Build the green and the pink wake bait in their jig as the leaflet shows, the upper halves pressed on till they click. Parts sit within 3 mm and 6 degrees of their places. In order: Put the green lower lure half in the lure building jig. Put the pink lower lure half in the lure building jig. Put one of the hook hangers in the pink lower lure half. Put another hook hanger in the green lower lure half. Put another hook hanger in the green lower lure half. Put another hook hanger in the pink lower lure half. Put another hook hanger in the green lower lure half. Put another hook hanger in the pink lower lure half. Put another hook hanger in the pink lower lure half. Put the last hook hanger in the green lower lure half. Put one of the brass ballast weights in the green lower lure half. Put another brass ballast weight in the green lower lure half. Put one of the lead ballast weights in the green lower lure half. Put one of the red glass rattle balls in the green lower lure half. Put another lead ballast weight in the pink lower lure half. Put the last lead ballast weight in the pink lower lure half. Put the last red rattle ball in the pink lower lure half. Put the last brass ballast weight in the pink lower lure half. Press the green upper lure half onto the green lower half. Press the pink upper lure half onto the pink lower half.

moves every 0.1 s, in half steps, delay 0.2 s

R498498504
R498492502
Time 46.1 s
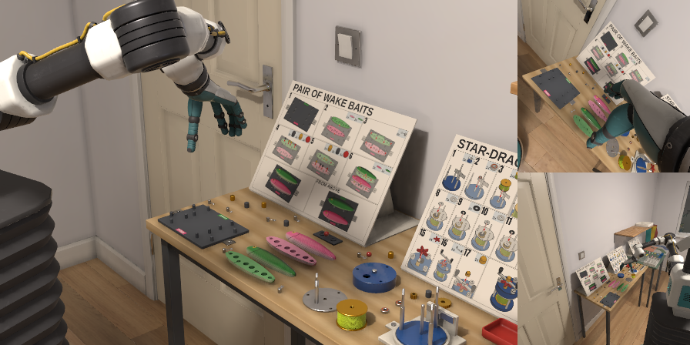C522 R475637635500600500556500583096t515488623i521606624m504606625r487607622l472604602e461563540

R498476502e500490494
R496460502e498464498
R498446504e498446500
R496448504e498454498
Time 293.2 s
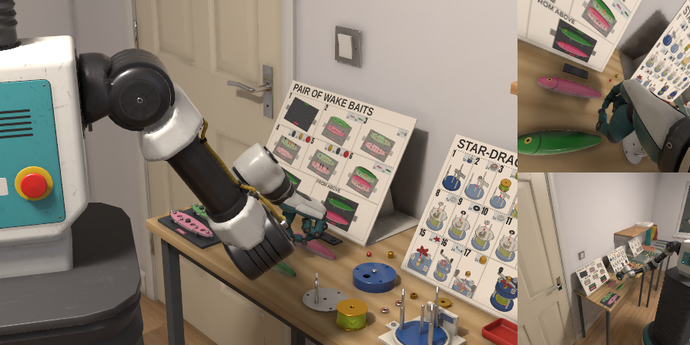C522 R522696634500600500596500529001t518535606i519557608m507545562r490542556l478542551e496651546

R400498560500462500500
R400496560500460500500
R400496560500460500500
R400496560502460500500
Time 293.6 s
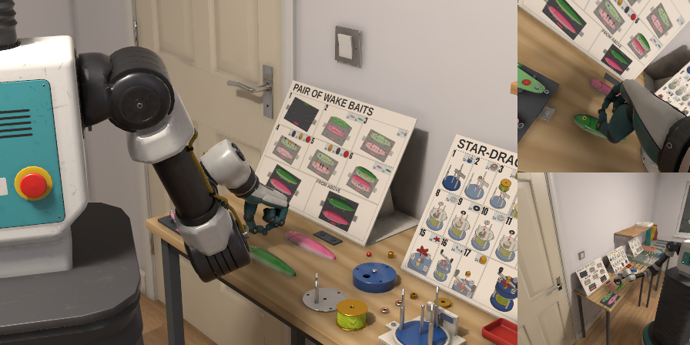C522 R499696649500600500582500558001t518535606i519557608m507545562r490542556l478542551e479655554

R400496560502460500500
R402498558502460500500
R402498558500460500500
R417504549500466502500
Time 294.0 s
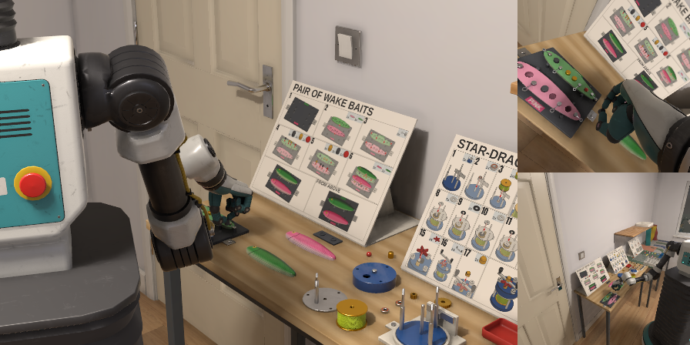C522 R478696662501600500561500579001t518535606i519557608m507545562r490542556l478542551e464655562

R440518534502474502500
R467524518502484500500
R486512505502492500500
hold
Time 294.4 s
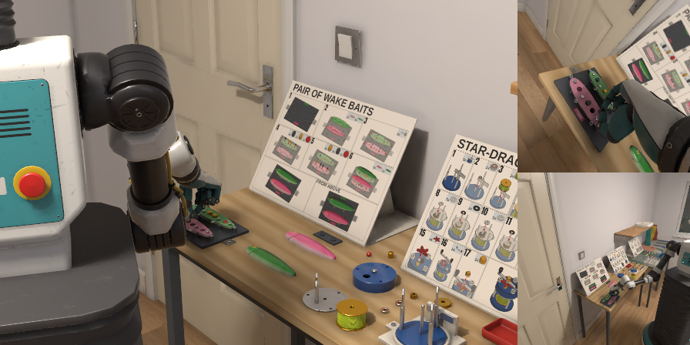C522 R461698673500600500540500592001t518535606i519557608m507545562r490542556l478542551e454651570

hold
hold
hold
hold
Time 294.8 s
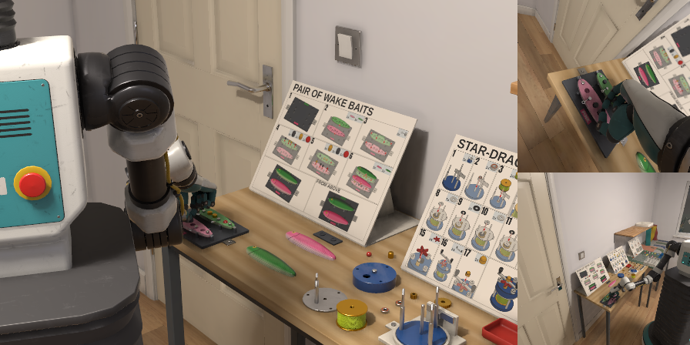C522 R460700674500600500537500593001t518535606i519557608m507545562r490542556l478542551e453651570

R502498496
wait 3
R500498498
R500500500
R500502500
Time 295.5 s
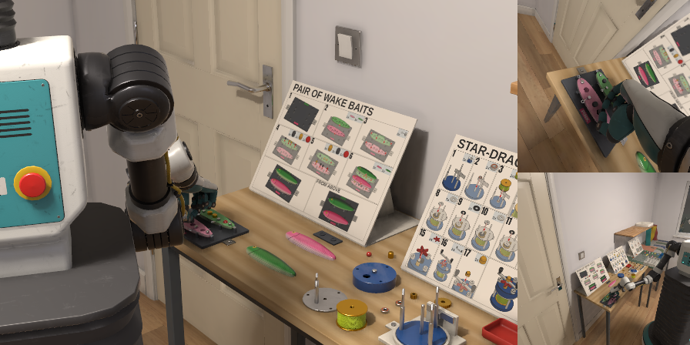C522 R460701673500600500537500593001t518535606i519557608m507545562r490542556l478542551e454651570

R500502498
R500502498
R498504498
R498506498
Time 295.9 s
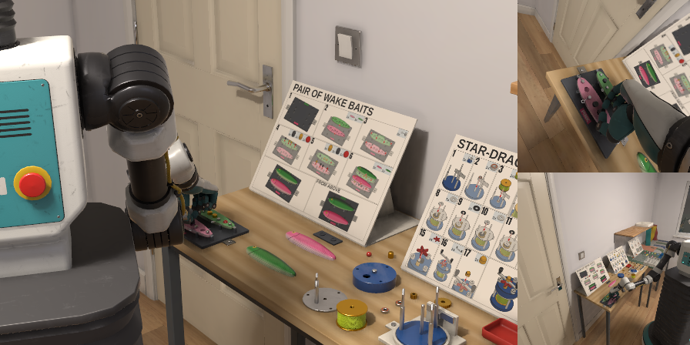C522 R460702674500600500537500593001t518535606i519557608m507545562r490542556l478542551e454651570

R498508496
hold
R498500498
hold
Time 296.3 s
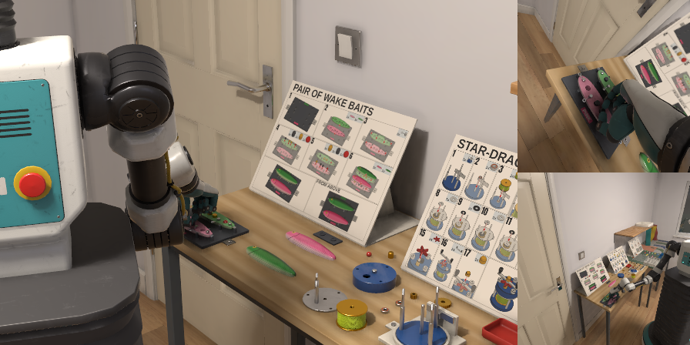C522 R460704673500600500537500593001t518535606i519557608m507545562r490542556l478542551e454651570

Rt502504499i501495497r500501500
hold
Rt501502499i500497498
Rt499500500i499500500r500499500
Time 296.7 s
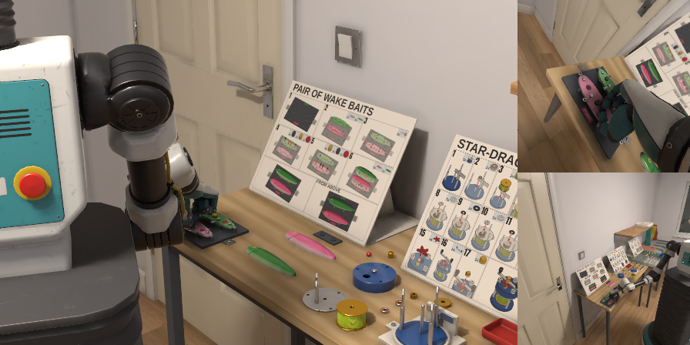C522 R460704673500600501537500593001t518535606i519557608m507545562r490542556l478542551e454651570

Rt499498500i500502500
Rt499496500i500505500
Rt500495501i500505500
Rt500498500i499505500m500499502r500500501l500499501
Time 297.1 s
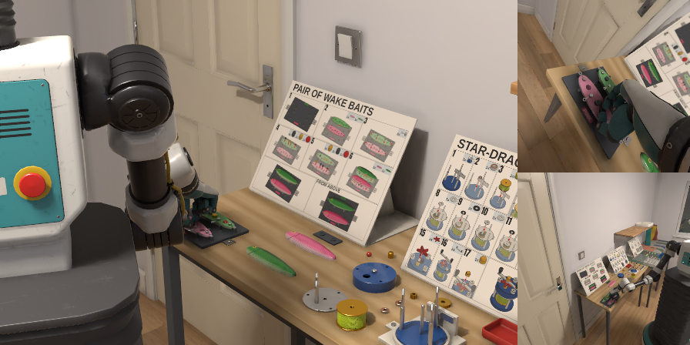C522 R460704674500600500537500593002t518534606i518557608m507545562r490542556l478542551e454651570

Rm500499505r500498503l501498503
Rm500499506r500499506l501498505
R500492498m500500506r500499504
R500484498m500500506r500500503
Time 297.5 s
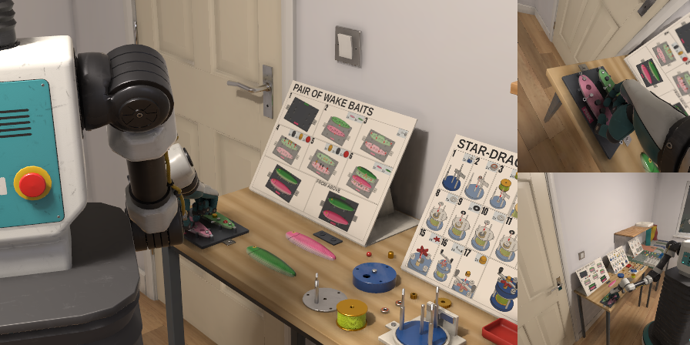C522 R460704673500600500537500593008t518530606i518563608m507544565r490541558l478540552e454651570

R510476495500502500500m500499505r500500502l500500502
R535472486500508500500r500500502
R564474476500512500500r500500502l500500502
R588484467500512500500r500500502
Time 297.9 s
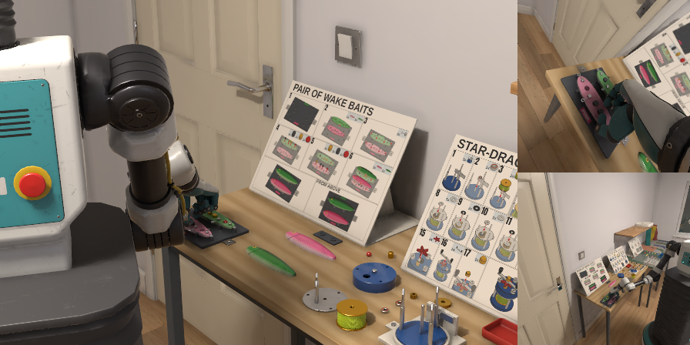C522 R461703673500600501537499593008t518531606i518564608m507544572r490540562l479539556e454651570

R600494464500512500500r500500502l500500502
R605496462500514500500
R602496464500514500500
R600496464498514500500
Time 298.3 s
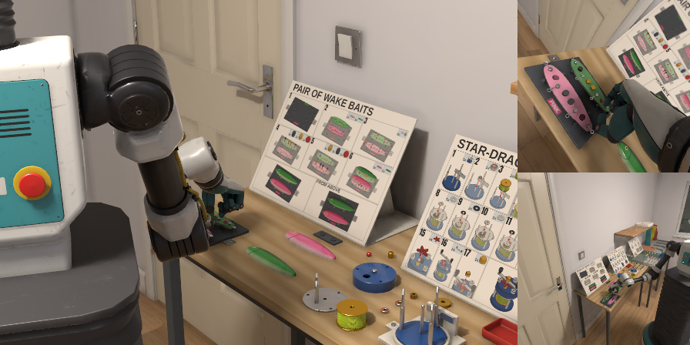C522 R478699668500600501545499589008t518531606i518564608m507543574r490540565l478539559e466654565

R603496462498514500500
R603496462500514500500
R605496462500516500500
R602496464500516500500
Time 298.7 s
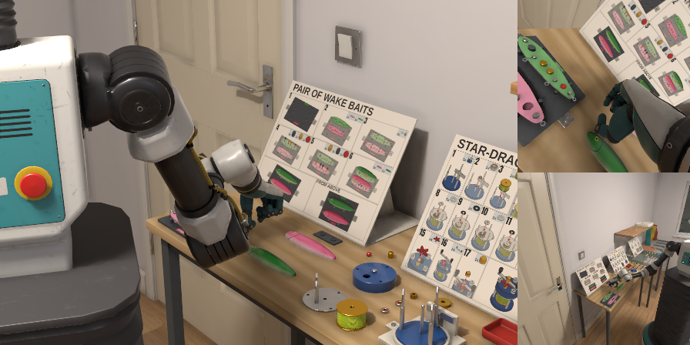C522 R497699661500600500553500585008t518531606i518564608m507543574r490540566l478539560e483652559

R602496464500514498500
R602496464500514498500
R602496464500514500500
R600496464500514500500
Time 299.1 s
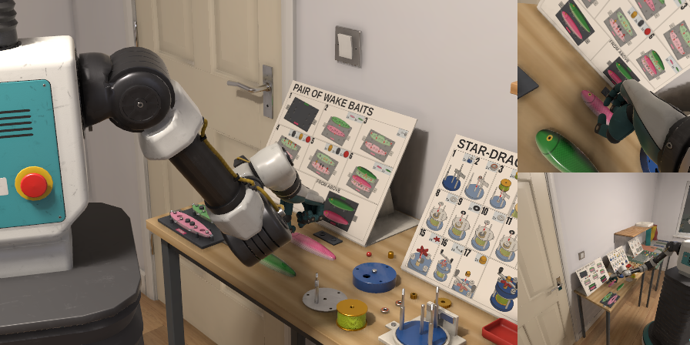C522 R522699653500600500563500578008t518531606i518564608m507543574r490540566l478539560e499647553

R602498464500514500500
R600502464500514500500
R584512469500512498500
R555530479500510498500
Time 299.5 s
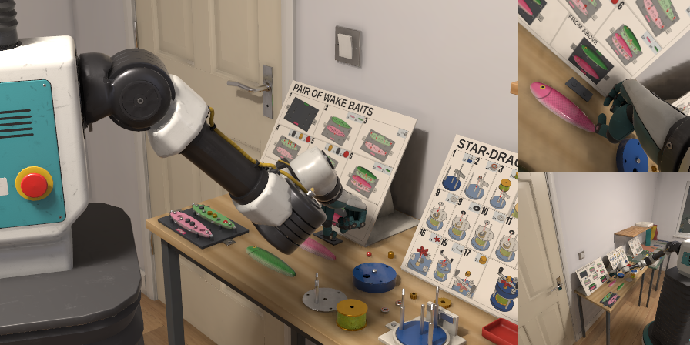C522 R544699646500600500570500571008t518531606i518564608m507543574r490540566l478539560e512639549

R527532490500508498500
R506518496
hold
hold
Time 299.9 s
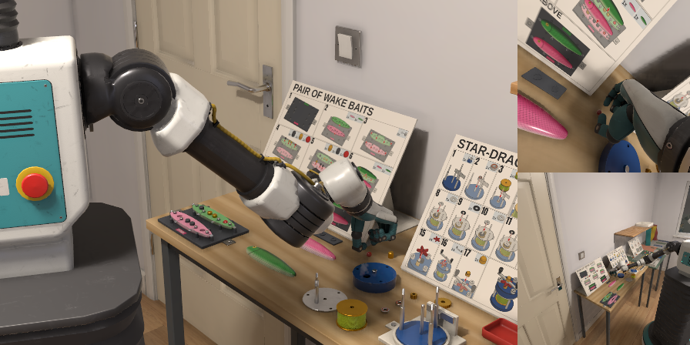C522 R557705641500600500576500565008t518531606i518564608m507543574r490540566l478539560e513637550

hold
hold
hold
R496496500
hold
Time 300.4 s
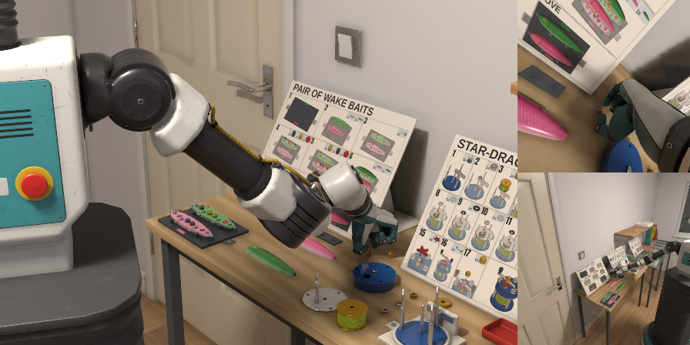C522 R558706641500600500576500565008t518531606i518564608m507543574r490540566l478539560e512637550

R496496500
hold
hold
R498502500
R498508500
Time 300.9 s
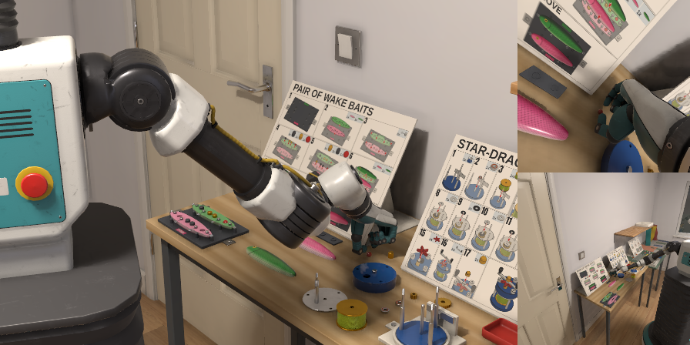C522 R557706641500600500576500565008t518531606i518564608m507543574r490540566l478539560e512638550

R498510500
R498510498
R498506498
R498502498
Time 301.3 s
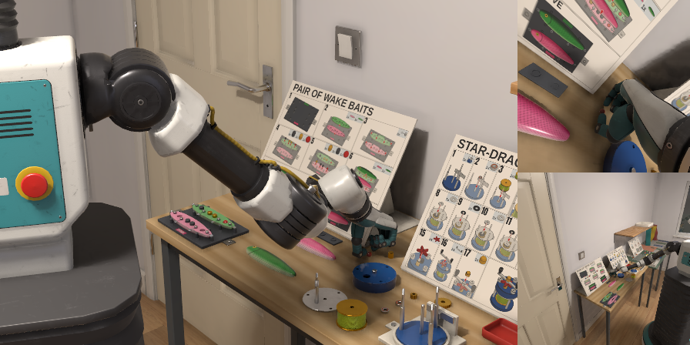C522 R557708641500600500576500565008t518531606i518564608m507543574r490540566l478539560e511638551

R498498500
hold
hold
Rt500505500i501495500
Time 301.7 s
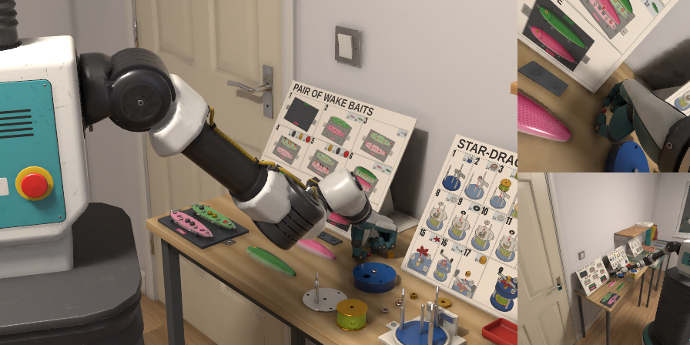C522 R557709641500600500576500565008t518531606i518564608m507543574r490540566l478539560e510639552

hold
Ri500495500
Ri500495500
Ri500495500
Rt500498499i500498499
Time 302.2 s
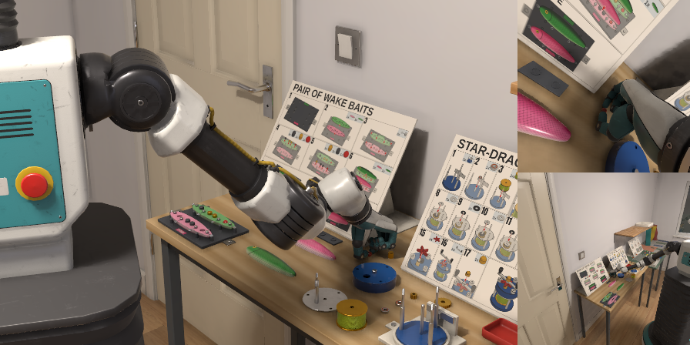C522 R557709641500600500576500565001t518535606i518559608m507543574r490540566l478539560e510639552

Rt501502498i501497497m500500498r500500498l501500498
Rt501506496i501495496m500500497r500500497
Rm500500497l501501497
Rt500507497i501494497m500500497r500500497
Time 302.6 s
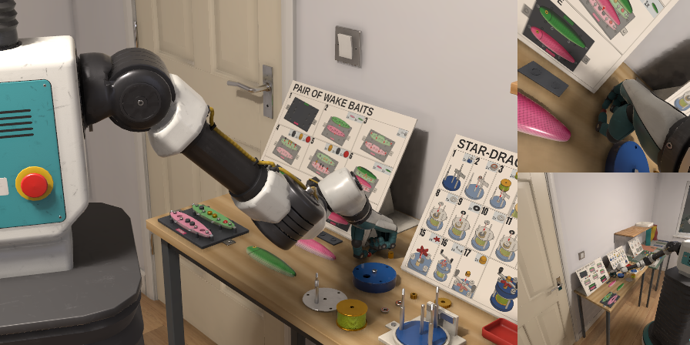C522 R557709641500600500576500565001t518534606i519556608m507543573r490540565l478539559e510639552

Rt500504499i501496499m500500497r500500497l501500498
R496488498t500503499i501497499m500500497l500500498
R494478500m500500497r500500497l500500498
R482454503r500501498l500500498
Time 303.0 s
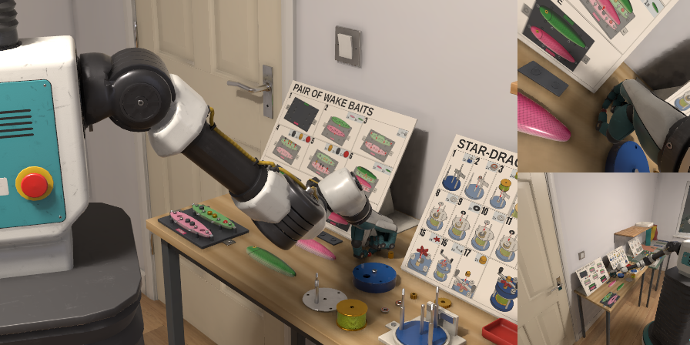C522 R557709641500600500576500565000t518535606i519557608m507543569r490540562l479540556e510639552

R461438510m500501498r500501498l500501498
R427448517500502502500i500496498r500501499
R400472526t500504498m500501498r500501499l500501499
R386490529t501505498i501495497r500501498l500501499
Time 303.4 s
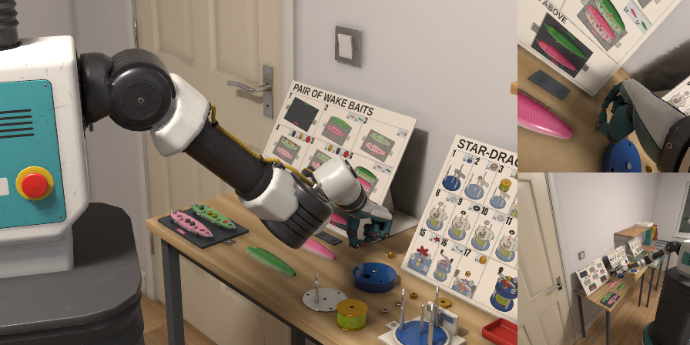C522 R554701642501600500576499565000t518535606i519557608m507543566r490541559l479540553e513637549

R386496531t500504498m500501498l500501498
R386498531500502500500t500503499i500496498r499501498
R386496531i500497498r499501500
R384496531m500500501l501500501
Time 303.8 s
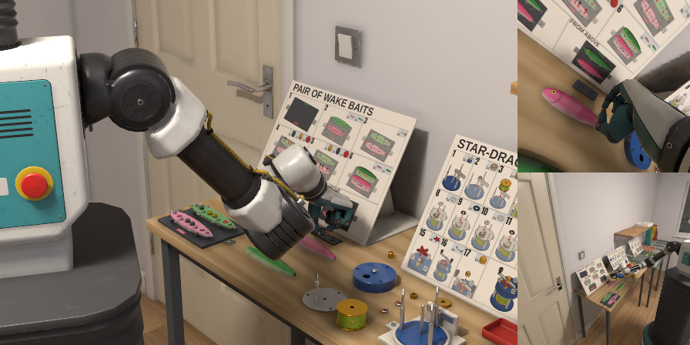C522 R532698648500600500577500564001t518535606i519557608m507545564r490542557l478542552e504644551

R386496529500502500500r500500501l501499501
R386498529m500499502
R388498529
R386498531
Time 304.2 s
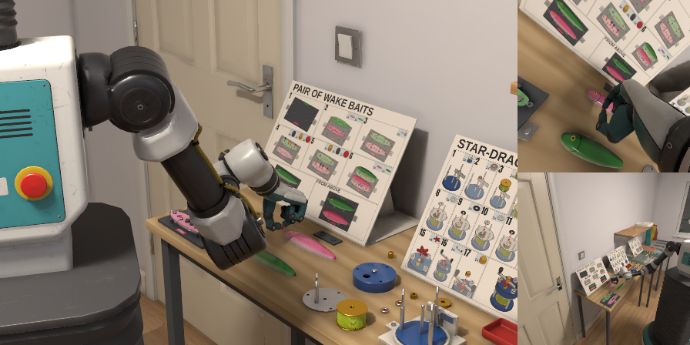C522 R508698654500600500578500563001t518535606i518557608m507545564r490543557l479542552e485652557

R386498529500502500500
R386498529
R392500527
R417512521500500500500
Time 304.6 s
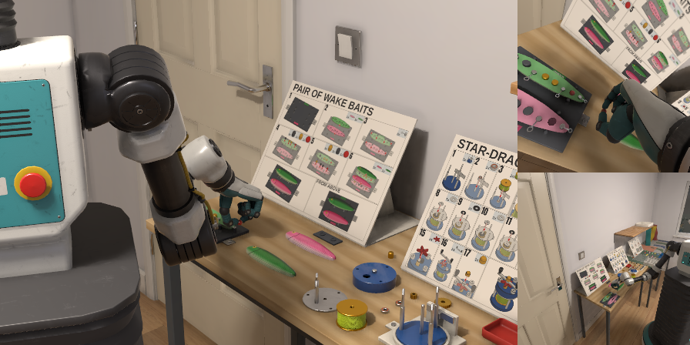C522 R485698661500600500578500562001t518535606i518557608m507544565r490542557l479541552e465654564

R447524511
R476518502i501496498l500500501
R492504500
Rr500500501
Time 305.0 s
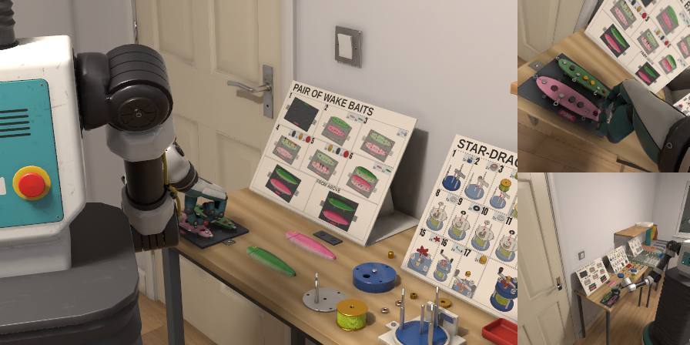C522 R467701666500600500579500562001t518535606i518557608m507544565r490542557l479541552e451651569

Ri500497498
hold
hold
hold
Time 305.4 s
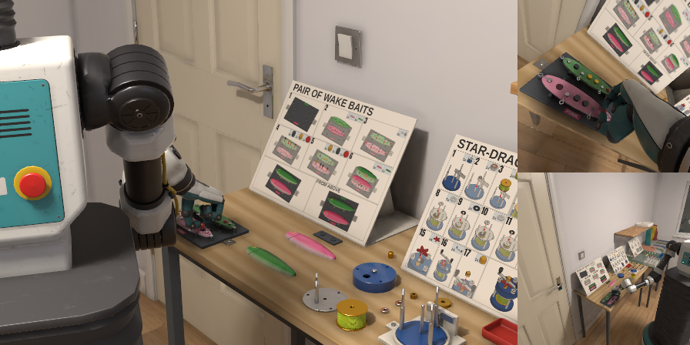C522 R466702666500600500578500562001t518535606i519556608m507544565r490542558l478541553e451651570

R500498498
R500498498500502500500
hold
hold
hold
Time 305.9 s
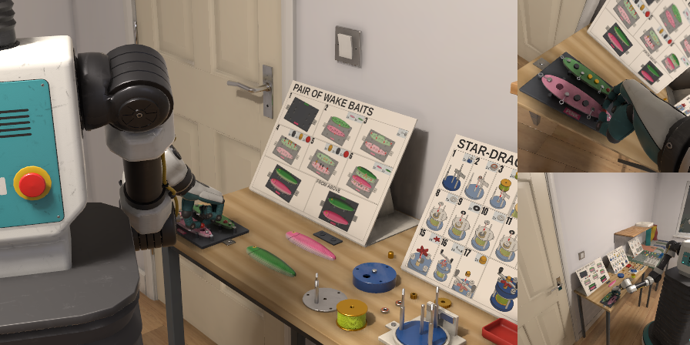C522 R466702666500600500579500562001t518535606i518557608m507544565r490542558l478541553e451651570

hold
R498496500
R498500500
R498502500
R498502498
R498502498
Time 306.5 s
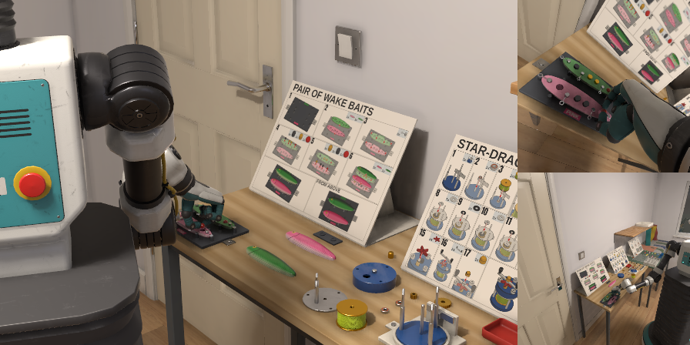C522 R466702666500600500579500561001t518535606i518557608m507544565r490542558l478541553e450651570

R498502498
R498502498500502500500
R498500498
hold
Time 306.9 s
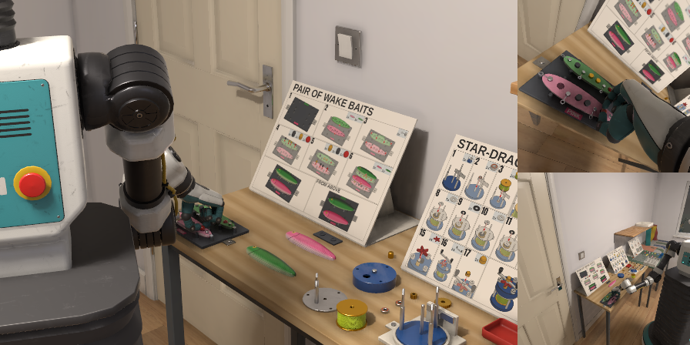C522 R466704666500600500579500561001t518535606i518557608m507544565r490542558l478541553e450651570

hold
Rt500502499i500498499
Rt500501500i500499500
Rt500499500i500501500
Rt500496501i500503500
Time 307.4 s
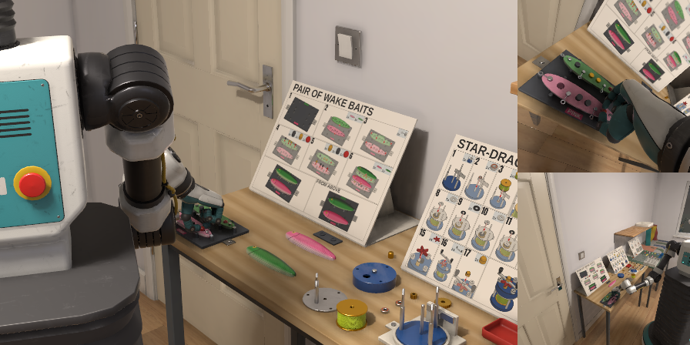C522 R466704666500600500580500561001t518535606i518557608m507544565r490542558l478541553e450651570

Rt500495500i499505499
Rt500497500i499505500m500500501r500500501l500500501
Rm500499505r500498503l500499504
Rt500501500m500500506r500498504
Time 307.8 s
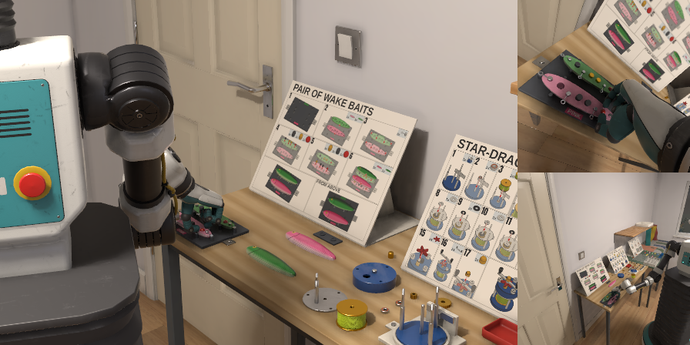C522 R466704666500600500580500561007t518530607i518561608m507544565r490542558l478541553e450651570

R500494498m499500506r500498504l500500503
R500488498m499500504r500499503l500500502
R502478496r500500502
R512456495500494498500m500500502r500500502
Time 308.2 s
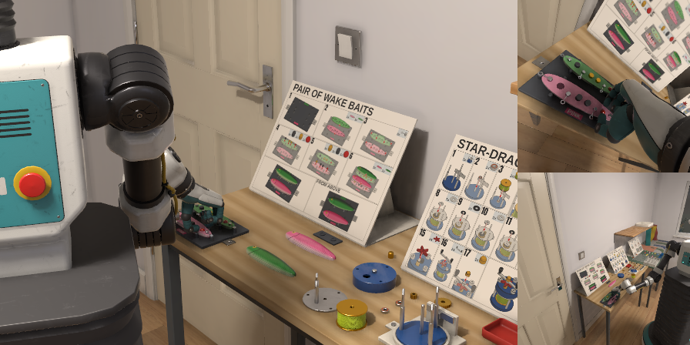C522 R466704666500600500580500561007t518531606i518563608m506544572r490540563l478540557e450651570

R531440490498490498500l501500501
R561448482496486498500r500500502
R586468475496486498500
R602484472496484496500l500499501
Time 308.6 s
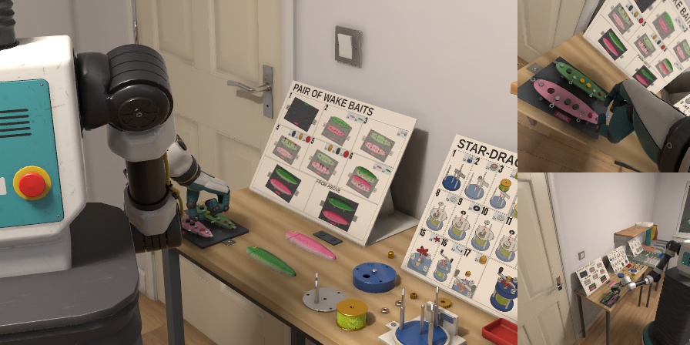C522 R471695665501600499577500564007t518531606i518563608m506543574r490540565l478540558e453652569

R604492472496484496500
R604496472496484496500
R604496470498486496500
R602496470498486496500
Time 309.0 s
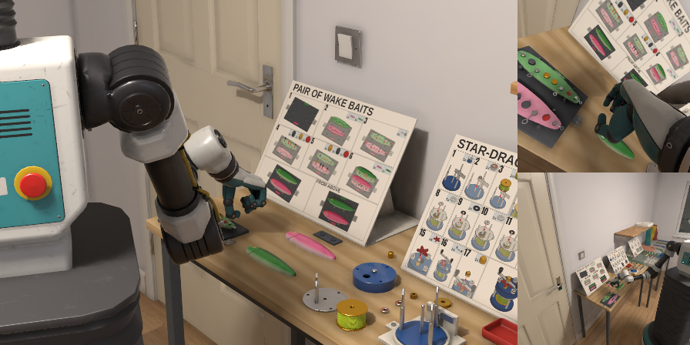C522 R492693660503600497569500573007t518531606i518563608m506543574r490540566l478539560e470653564

R604496472498484496500
R604496472496484498500
R604496472496484496500
R602496472498486496500
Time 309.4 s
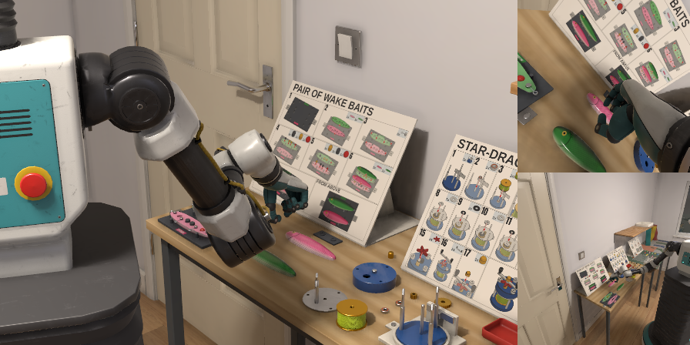C522 R515693654507600495560500580007t518531606i518563608m506543574r490540566l478539560e491650556

R604496470498486496500
R604494470498484496500
R604496472498484496500
R604496472498484496500
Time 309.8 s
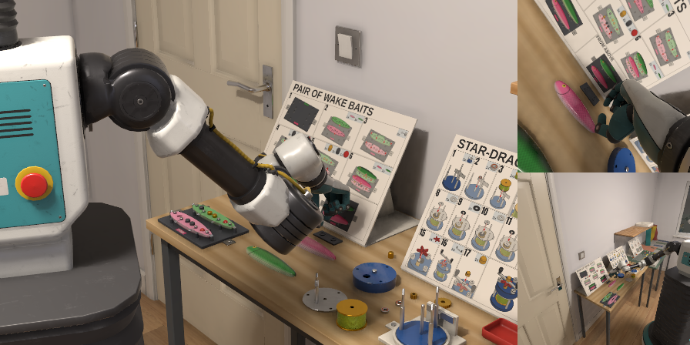C522 R534693649509599494552500585007t518531606i518563608m506543574r490540566l478539560e509640550

R602500472498486496500
R596516474498486494500
R586536477500486494500
R555546485500488496500
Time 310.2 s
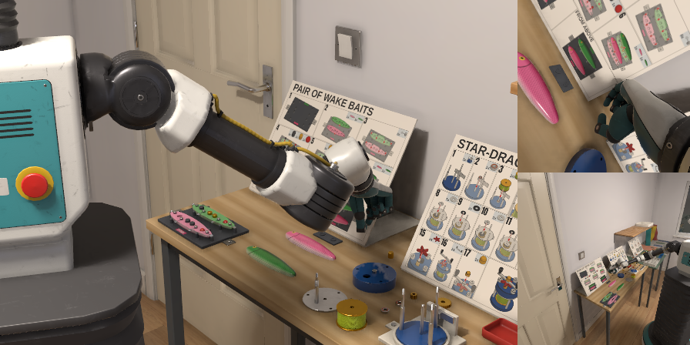C522 R559694643513599494541501591007t518531606i518563608m506543574r490540566l478539560e521629547

R525548492500490496500
R502532496
R496510498
hold
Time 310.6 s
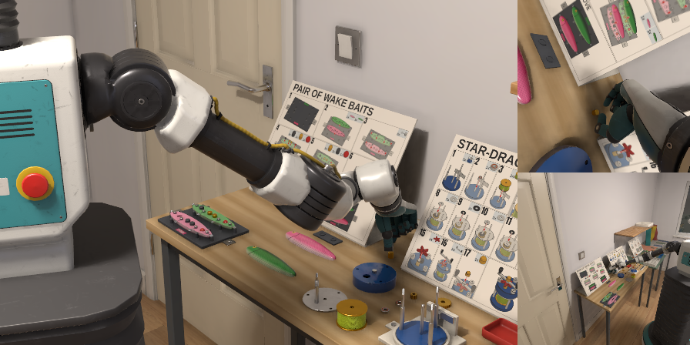C522 R570702640516599495534500594007t518531606i518563608m506543574r490540566l478539560e518630551

hold
hold
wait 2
R494494498
hold
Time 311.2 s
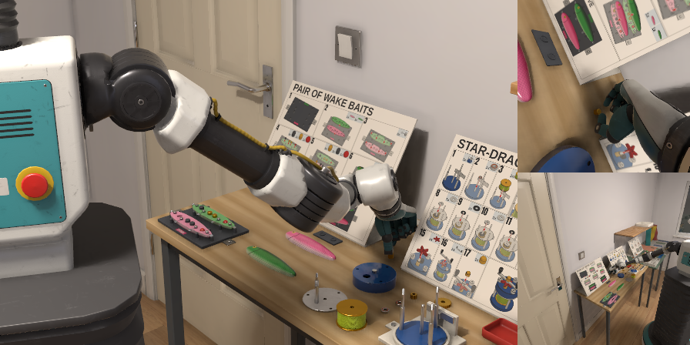C522 R570704640517598495533499594007t518531606i518563608m506543574r490540566l478539560e517631552

hold
hold
R498502498498500500500
R500508498
R498510500
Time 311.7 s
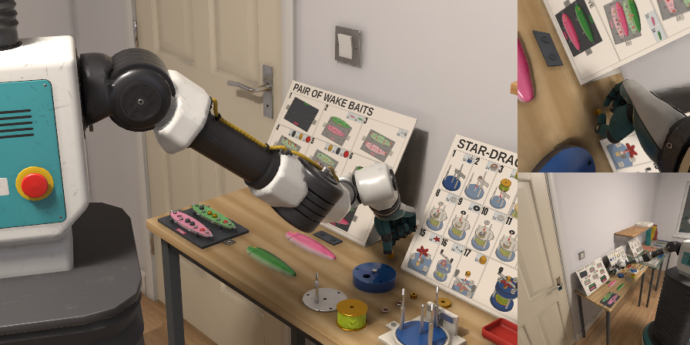C522 R569704640517598495533499594007t518531606i518563608m506543574r490540566l478539560e517631552

R496510500
R496506498
R498502498
hold
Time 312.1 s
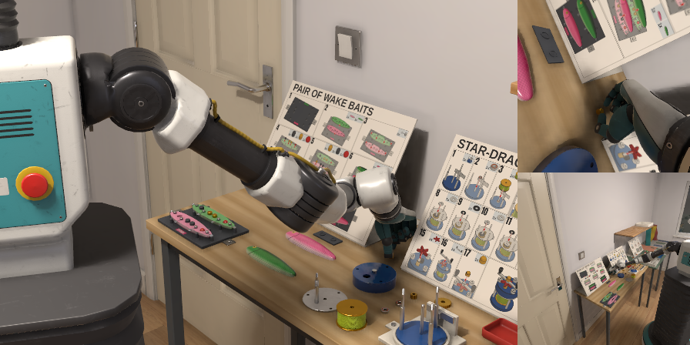C522 R570707640516598494533500594007t518531606i518563608m506543574r490540566l478539560e515633554

R496498498
hold
hold
R494494498
hold
